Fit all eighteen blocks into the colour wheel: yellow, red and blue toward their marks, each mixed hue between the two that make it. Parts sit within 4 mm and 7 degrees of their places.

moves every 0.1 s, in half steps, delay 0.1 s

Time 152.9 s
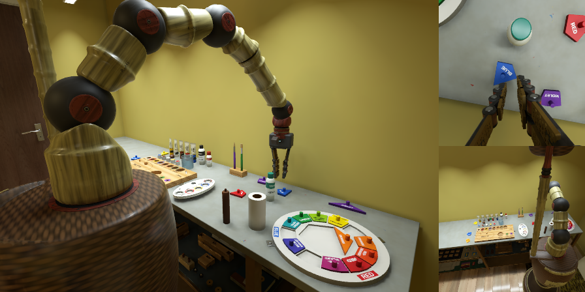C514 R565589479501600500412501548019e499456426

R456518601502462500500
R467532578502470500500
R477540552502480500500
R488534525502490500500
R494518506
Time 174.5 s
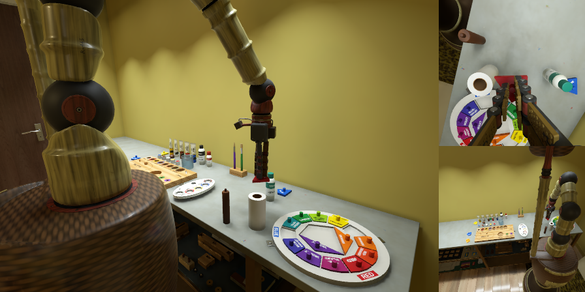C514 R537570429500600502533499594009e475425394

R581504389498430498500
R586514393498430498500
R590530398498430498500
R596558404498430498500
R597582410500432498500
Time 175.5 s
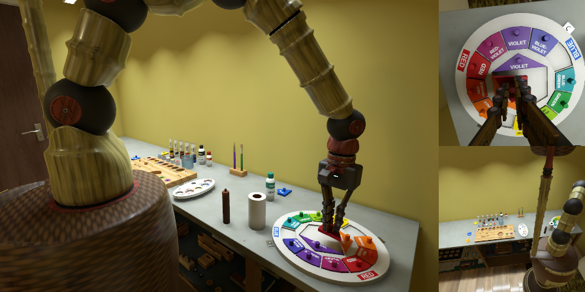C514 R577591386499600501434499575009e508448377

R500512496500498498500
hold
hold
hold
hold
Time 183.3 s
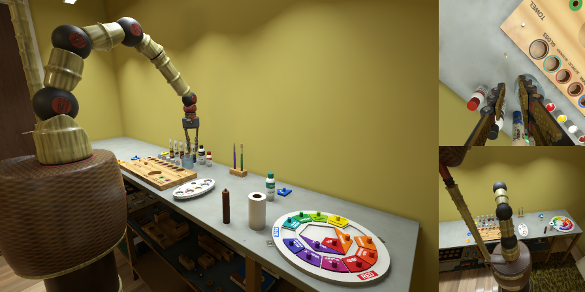C514 R461578555501600500400501496024e413438495

hold
hold
R492500504500498500500
R479500513500494500500
R454500527500490500500
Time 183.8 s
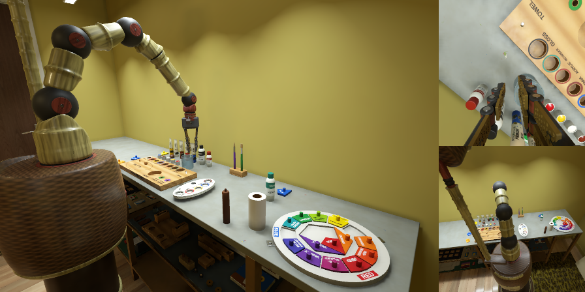C514 R460578556501600500400501495024e413438495

R432502540500486500500
R411502552500482500500
R400502560500478502500
R394500563500478502500
R392500565500478502500
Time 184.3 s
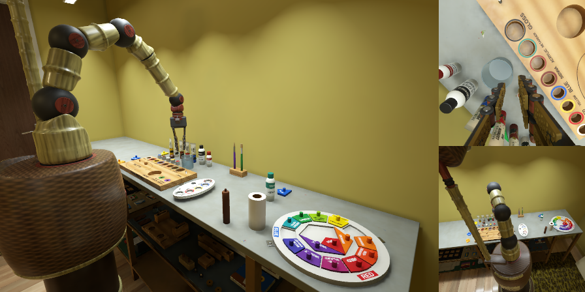C514 R439578569501600499402501480024e404437500

R392500565500476502500
R394500565502476502500
R394500565502476502500
R392500565502476502500
R392500565500476504500
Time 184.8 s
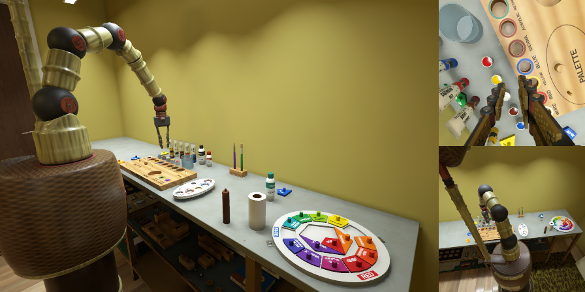C514 R411578586501600500408501460024e390438509

R394500565500478504500
R394500565500478502500
R394500565502478502500
R392500563502476502500
R394502565502476502500
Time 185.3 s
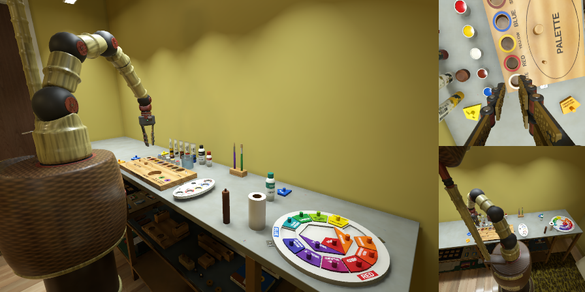C514 R382578603501600499418500443024e376443518

R394510565502478502500
R396526563500478502500
R405550556500480502500
R421572547502482502500
R446568531502488502500
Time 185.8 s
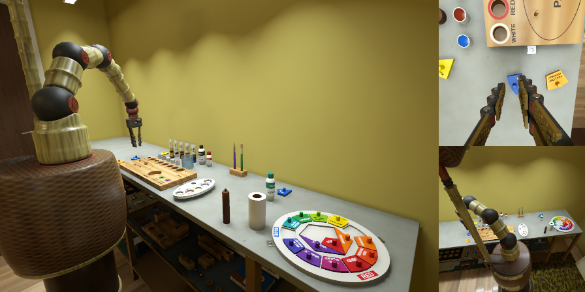C514 R355584619501600499431500428024e362454529

R469548518502492502500
R491522509
hold
hold
hold
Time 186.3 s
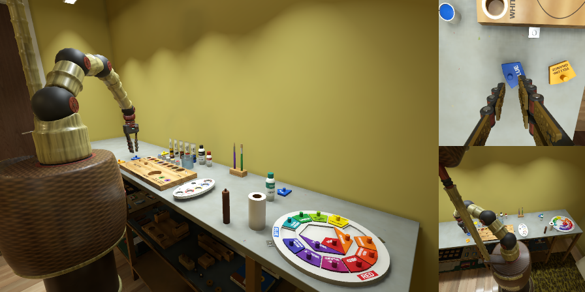C514 R348593623501600500435500424024e357464534

hold
hold
R504498500
R506498502
hold
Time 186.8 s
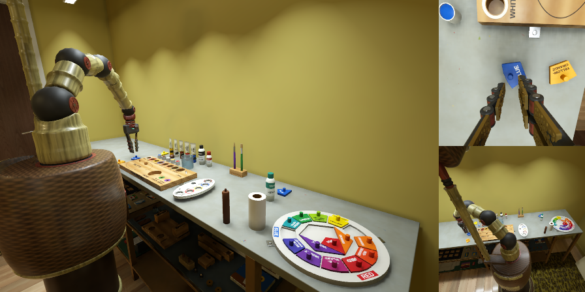C514 R348593623500600500434500424024e357464534

hold
hold
R510512493
R515526489
R515536489
R512536495500500502500
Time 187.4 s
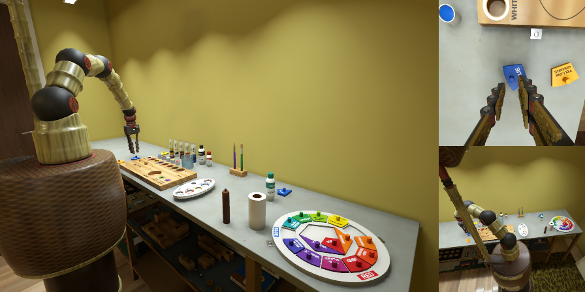C514 R350596623501600500434500424024e358465534

R506532498
R504524498500500500476
R502512498
hold
hold
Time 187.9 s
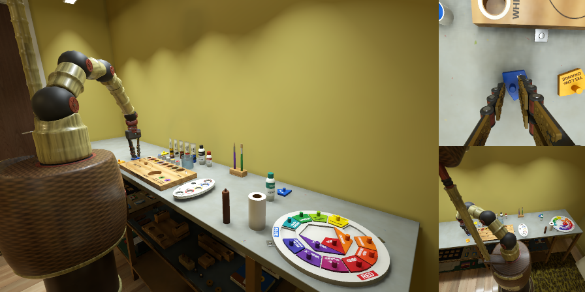C514 R351603622500600500434500425024e359470536

hold
hold
hold
hold
R504496498
